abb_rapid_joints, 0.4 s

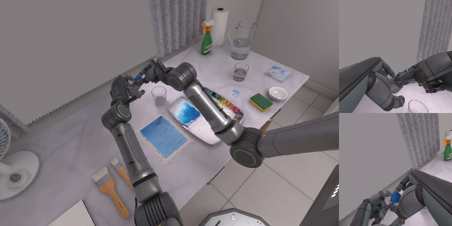R joints 30 -8 98 -12 -64 75, 798 -85 232, 59 60 -55, 70 -72 -3, 12, tips 18 38 147, 18 81 148, 7 54 74, -12 51 66, -26 50 61. L joints 36 -9 74 34 -40 7, 810 -76 197, 28 -74 -61, -91 -1 -41, 35, tips 18 -19 148, 18 -92 149, 7 -52 88, -12 -48 79, -26 -46 71. Torso joints 762. Camera 246 181 728, 50 -38 -78, -66 -75 -6
T_ROB_R: MoveAbsJ [29.9,-8.1,98.1,-11.9,-63.6,75.2], vmax, fine, tool0;
T_ROB_R: g_MoveTo 12.0;
T_ROB_R: Set_thumb [18.3,37.6,146.5];
T_ROB_R: Set_index [17.9,81.3,148.5];
T_ROB_R: Set_middle [7.4,53.6,74.2];
T_ROB_R: Set_ring [-11.9,51.3,66.5];
T_ROB_R: Set_little [-26.3,49.9,60.6];
T_ROB_L: MoveAbsJ [36.2,-8.6,73.9,33.8,-39.6,7.3], vmax, fine, tool0;
T_ROB_L: g_MoveTo 35.3;
T_ROB_L: Set_thumb [17.9,-19.0,148.0];
T_ROB_L: Set_index [18.2,-92.2,149.5];
T_ROB_L: Set_middle [7.2,-51.9,88.2];
T_ROB_L: Set_ring [-11.9,-47.9,78.9];
T_ROB_L: Set_little [-25.7,-46.4,70.5];
Set_torso [762.3];

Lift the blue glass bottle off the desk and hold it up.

T_ROB_R: g_MoveTo 0.0;
T_ROB_R: Set_thumb [24.4,82.2,123.9];
T_ROB_R: Set_index [27.5,30.5,122.8];
T_ROB_R: Set_ring [-12.3,50.8,66.5];
T_ROB_R: Set_little [-25.6,49.4,60.7];
T_ROB_L: MoveAbsJ [36.3,-8.9,73.6,33.5,-39.3,7.3], vmax, fine, tool0;
T_ROB_L: g_MoveTo 31.1;
T_ROB_L: Set_thumb [18.0,-23.5,148.0];
T_ROB_L: Set_index [18.2,-88.7,149.5];
T_ROB_L: Set_middle [7.2,-52.2,88.5];
T_ROB_L: Set_ring [-12.0,-48.4,78.9];
T_ROB_L: Set_little [-25.2,-46.4,70.3];
